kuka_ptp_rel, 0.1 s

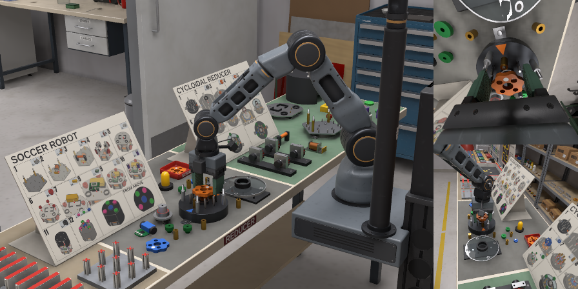R joints -33 26 108 0 47 127, 428 236 75, -1 0 -100, -100 7 1, 61. Torso joints 490. Base. Camera -544 1677 899, 51 -78 -37, -84 -54 -2

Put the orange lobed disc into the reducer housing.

PTP_REL {A1 0.01, A2 0.04, A3 -0.05, A4 0.00, A5 0.03, A6 -0.01}
GRIP(55.1)
